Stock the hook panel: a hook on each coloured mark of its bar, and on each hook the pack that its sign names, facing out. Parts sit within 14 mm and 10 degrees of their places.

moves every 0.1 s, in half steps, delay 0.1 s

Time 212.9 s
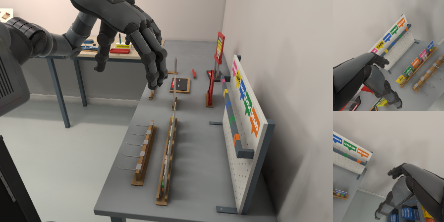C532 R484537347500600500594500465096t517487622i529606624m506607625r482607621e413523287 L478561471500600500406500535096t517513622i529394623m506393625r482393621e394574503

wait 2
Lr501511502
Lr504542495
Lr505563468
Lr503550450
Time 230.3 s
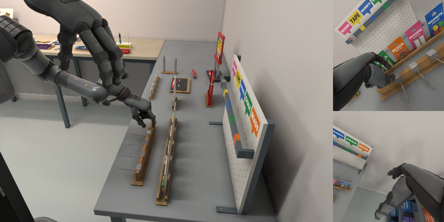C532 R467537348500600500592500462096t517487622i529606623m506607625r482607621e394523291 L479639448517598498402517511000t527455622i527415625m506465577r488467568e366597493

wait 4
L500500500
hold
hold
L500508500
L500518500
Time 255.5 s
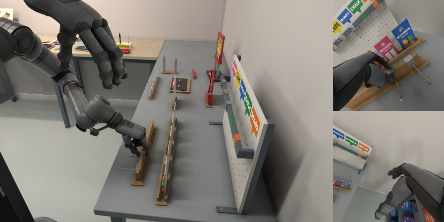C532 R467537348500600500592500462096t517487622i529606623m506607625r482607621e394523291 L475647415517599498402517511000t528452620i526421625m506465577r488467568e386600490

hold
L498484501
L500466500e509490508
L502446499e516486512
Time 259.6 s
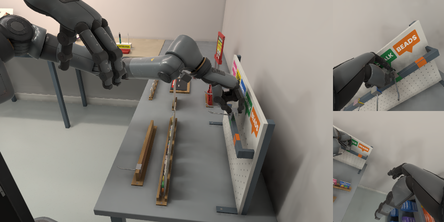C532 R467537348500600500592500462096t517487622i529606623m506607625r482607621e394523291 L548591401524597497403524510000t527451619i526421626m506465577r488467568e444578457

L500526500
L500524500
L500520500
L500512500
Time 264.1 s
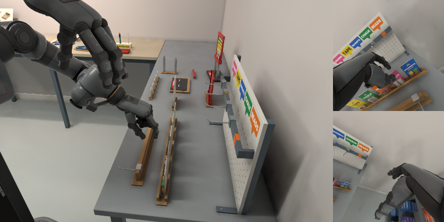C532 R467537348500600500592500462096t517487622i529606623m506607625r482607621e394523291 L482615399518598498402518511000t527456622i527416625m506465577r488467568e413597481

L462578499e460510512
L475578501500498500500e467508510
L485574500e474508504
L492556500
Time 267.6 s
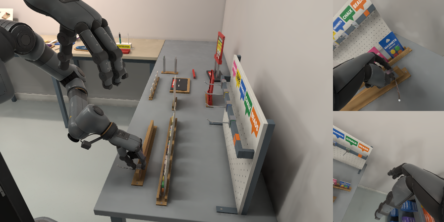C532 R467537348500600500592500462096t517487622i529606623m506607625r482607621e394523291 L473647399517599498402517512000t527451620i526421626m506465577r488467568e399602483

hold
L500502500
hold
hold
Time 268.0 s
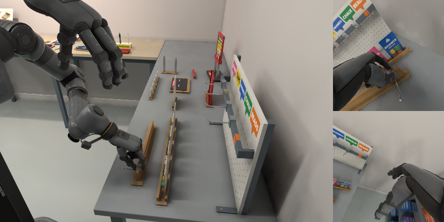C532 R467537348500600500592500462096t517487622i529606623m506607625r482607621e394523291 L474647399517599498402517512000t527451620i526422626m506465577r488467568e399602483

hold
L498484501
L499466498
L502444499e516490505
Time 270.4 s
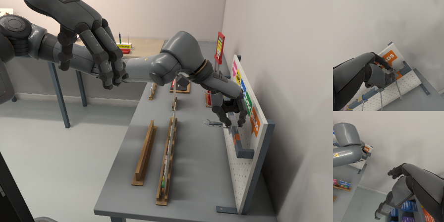C532 R467537348500600500592500462096t517487622i529606623m506607625r482607621e394523291 L543586379515599497402515511000t528451620i526422626m506465577r488467568e449574442

hold
hold
L500500500
L502502499499500498500
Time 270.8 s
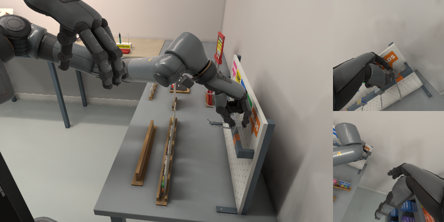C532 R467537348500600500592500462096t517487622i529606623m506607625r482607621e394523291 L544586379516599497402516511000t528451620i526422626m506465577r488467568e449573441

L504510499499502496500
L504518499498502494500
L504522501498502494500
L502526499
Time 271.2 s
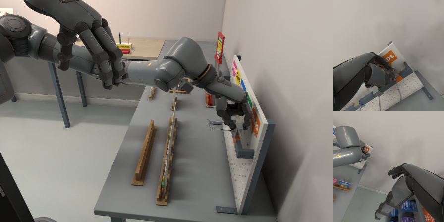C532 R467537348500600500592500462096t517487622i529606623m506607625r482607621e394523291 L546589378519598496403519512000t528451620i526422626m506465577r488467568e449575441

L502526499
L500526500
L500524500
L500522500
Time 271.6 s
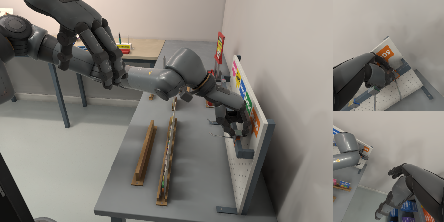C532 R467537348500600500592500462096t517487622i529606623m506607625r482607621e394523291 L546594378519598495403520513000t528451620i526422626m506465577r488467568e448577442

L500512500
hold
hold
Lt499505502i501494500
Lt499509503
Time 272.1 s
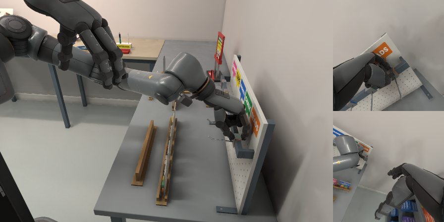C532 R467537348500600500592500462096t517487622i529606623m506607625r482607621e394523291 L546597378519598495403520513000t528452620i526422626m506465577r488467568e447578442

Lt499511504i501494500
Lt500502501
Lt500496499i500499499
Lt501492497
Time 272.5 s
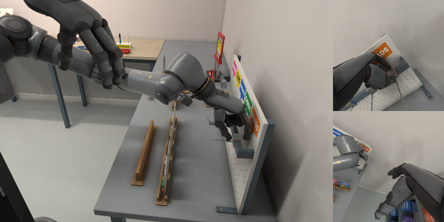C532 R467537348500600500592500462096t517487622i529606623m506607625r482607621e394523291 L546596378520598495403520513003t527460623i527415626m506465577r488467568e447578442

Lt500495498
Lt500499500
hold
hold
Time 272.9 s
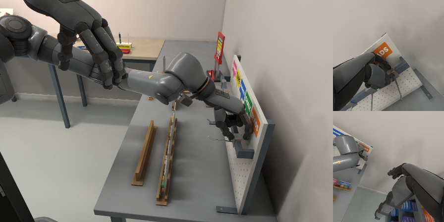C532 R467537348500600500592500462096t517487622i529606623m506607625r482607621e394523291 L546597378519598495403520513000t527454621i527415625m506465577r488467568e447578442

hold
L498486501
L494474502
L482468501499500504500e503488511
L466472504500498508500
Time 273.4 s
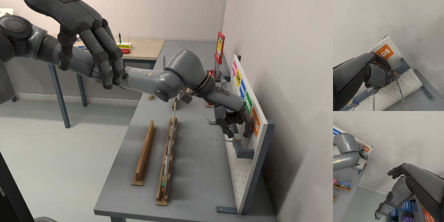C532 R467537348500600500592500462096t517487622i529606623m506607625r482607621e394523291 L546594379520598495403520513000t527455622i527415625m506465577r488467568e447578442

L446478508503498511500
L428486510505500515500
L421490509506500519500
L426490510506498519500
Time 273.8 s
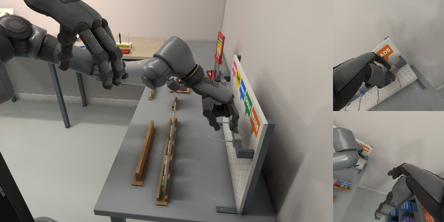C532 R467537348500600500592500462096t517487622i529606623m506607625r482607621e394523291 L534589380512599497401512512000t527455622i527415625m506465577r488467568e447578447

L442492507505498515500
L462496505501500510500
L482498503502500506500
hold
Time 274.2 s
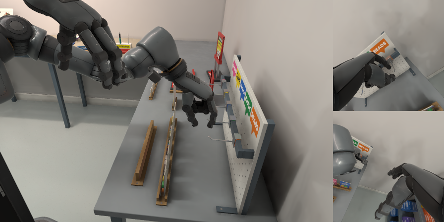C532 R467537348500600500592500462096t517487622i529606623m506607625r482607621e394523291 L521588381501600499401501511000t527455622i527415625m506465577r488467568e445580449

hold
L499500498
hold
hold
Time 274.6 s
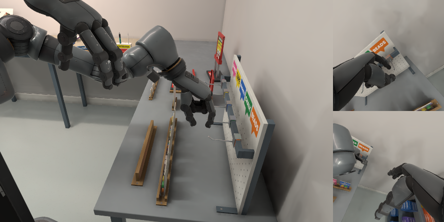C532 R467537348500600500592500462096t517487622i529606623m506607625r482607621e394523291 L520587382500600500401500511000t527455622i527415625m506465577r488467568e445580449

L492510502t490518502i500505500m500485536r499493499
L482522503i499510500m500469548
L471536507i499511500
L461550510i499512500e474530533
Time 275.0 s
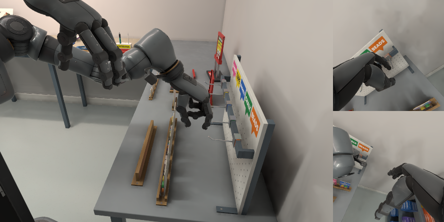C532 R467537348500600500592500462096t517487622i529606623m506607625r482607621e394523291 L518590382500600500401500511014t520467623i527420625m506453611r487461566e444582450

L449562511t499499499i500500499m500495502
L443570511t500494498i500499499m500501499r500500498
L449574511t500501500i500505500m500499500r500499500
L459576508r500500501
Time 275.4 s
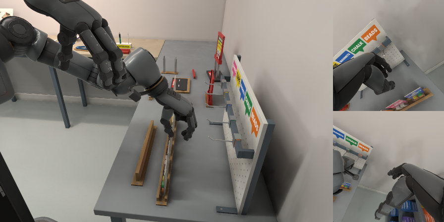C532 R467537348500600500592500462096t517487622i529606623m506607625r482607621e394523291 L508603384500600500401500511022t517470623i526426624m506435624r487460566e437590457

L473576506
L486568502
L494552500
L498534501
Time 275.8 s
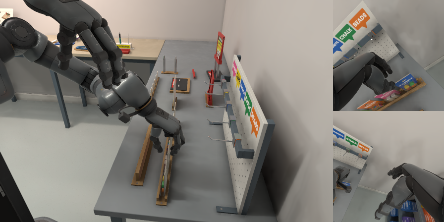C532 R467537348500600500592500462096t517487622i529606623m506607625r482607621e394523291 L501619385500600500401500511022t517472623i525433625m506434624r487460567e429596462

L500518500
hold
hold
hold
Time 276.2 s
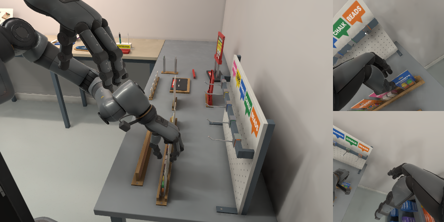C532 R467537348500600500592500462096t517487622i529606623m506607625r482607621e394523291 L501624385500600500401500511022t517472623i525434625m506434624r487460567e428598462

hold
L501510502t500498500i500503500m500502500
L501522502500502500500t500496500i499506500m500504500
L502528501m500505500
L502526501t500496500i499506500m500505500
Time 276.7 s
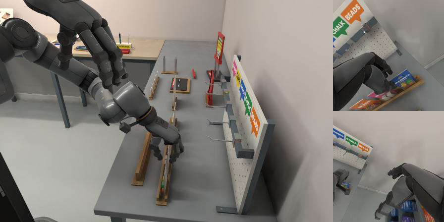C532 R467537348500600500592500462096t517487622i529606623m506607625r482607621e394523291 L501626385500600500401500512018t517471623i525436625m506436624r487460567e427598462

L501516502t500496500i499506500m500505500
Lt500496500i499506500m500505500
L500500500t500496500i499507499m500505500
Lt500496500m500505500
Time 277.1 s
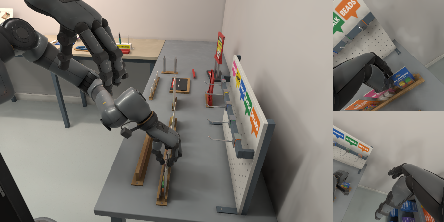C532 R467537348500600500592500462096t517487622i529606623m506607625r482607621e394523291 L502630386500600500401500512006t517466623i524444625m506442625r487460567e426599463

Lt500496500i500503500m500505500
Lt500499500i500501500m500500499
Lt500496498i500503498m500501498r500500498
Lt501492497i500505498m500502498r500500497
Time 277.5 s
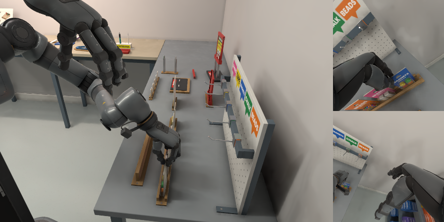C532 R467537348500600500592500462096t517487622i529606623m506607625r482607621e394523291 L502630386500600500401500512000t517463624i524447625m506447625r487460567e426599462

Lt501491497m500503499r500500497
L500498500i500505498m500503499r500500497
L500486500i500506498r500500497e507490504
L500470500t501491497m500503499r500500497
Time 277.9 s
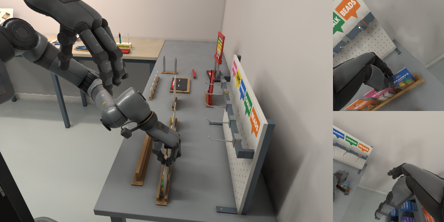C532 R467537348500600500592500462096t517487622i529606623m506607625r482607621e394523291 L502630386500600500401500512000t517462623i524448625m506447623r487460563e426599462

L502452501r500500497
L507434504
L521420506r500499497
L530414510
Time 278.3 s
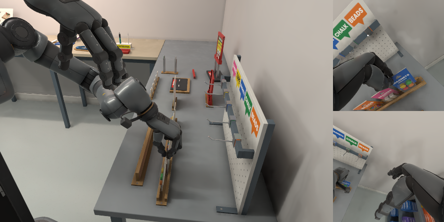C532 R467537348500600500592500462096t517487622i529606623m506607625r482607621e394523291 L503620386500600500401500512000t517462623i524448625m506447624r487460560e429596463

L537414520
L543420531500502500500r500499499
L544436549499504498500
L546454568499506496500
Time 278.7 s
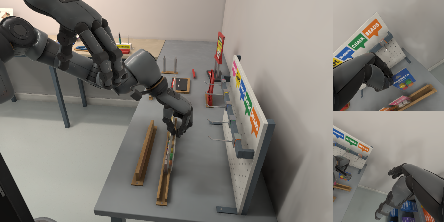C532 R467537347500600500592500462096t517487622i529606623m506607625r482607621e394523291 L511602390500600500401500513000t517462623i524448625m506447624r487459557e436589461

L544474583499506496500e493478546
L541486588499506496500e484482551
L540492590496506495500e481486548
L539494588496506495500
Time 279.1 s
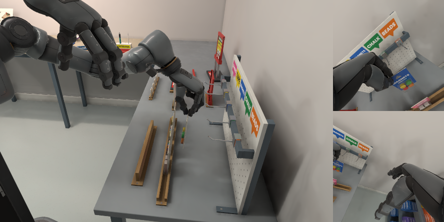C532 R467537348500600500592500462096t517487622i529606623m506607625r482607621e394523291 L520595407503600499402503517000t517462623i524448625m506447624r487458557e435584470

L535494579498506494500
L531494568499504496500
L523496549499504498500
L514496531
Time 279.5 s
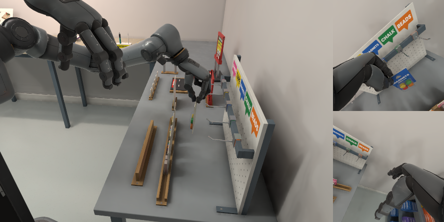C532 R467537348500600500592500462096t517487622i529606623m506607625r482607621e394523291 L528593425506600497402506521000t517462623i524448625m506447624r487458557e432581477

L507498515501500498500
L501500504
L500500500500500500500
hold
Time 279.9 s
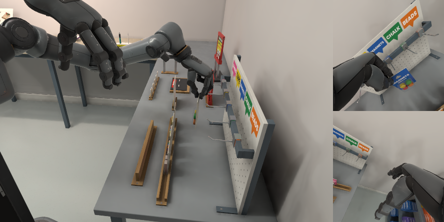C532 R467537348500600500592500462096t517487622i529606623m506607625r482607621e394523291 L531593430507600497403507522000t517462623i524448625m506447624r487458557e431581479

hold
L506502498497498497500
L514502498496498495500
L520504496496498493500
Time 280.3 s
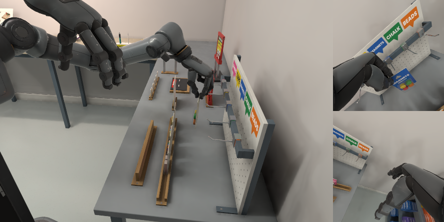C532 R467537348500600500592500462096t517487622i529606623m506607625r482607621e394523291 L531593429508600496403508522000t517462623i524448625m506447624r487458557e431581479

L522504496496498493500
L522506497
L522508497499500498500
L520510496
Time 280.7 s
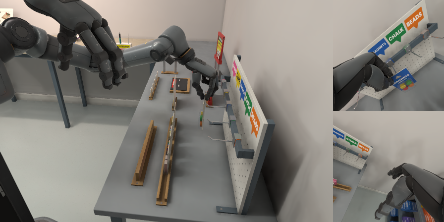C532 R467537348500600500592500462096t517487622i529606623m506607625r482607621e394523291 L536594429511599494403512521000t517462623i524448625m506447624r487458557e432582477

L518510497
L520508498
L524506497
L524506497
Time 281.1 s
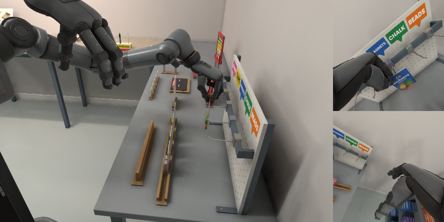C532 R467537348500600500592500462096t517487622i529606623m506607625r482607621e394523291 L541597428512599494403513521000t517462623i524448625m506447624r487458557e434581474

L520504498
L510502499
hold
Lm500504498r500499499
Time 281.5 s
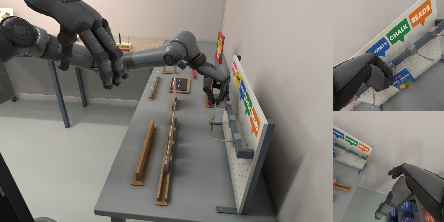C532 R467537348500600500592500462096t517487622i529606623m506607625r482607621e394523291 L545598428512599494403513521000t517462623i524448625m506447624r487458557e437580471

hold
L500500500t501494498i500505498m500503498
Lt500498500i500502500m500501500r500500501
Lt500501500i500499500m500499500r500501501
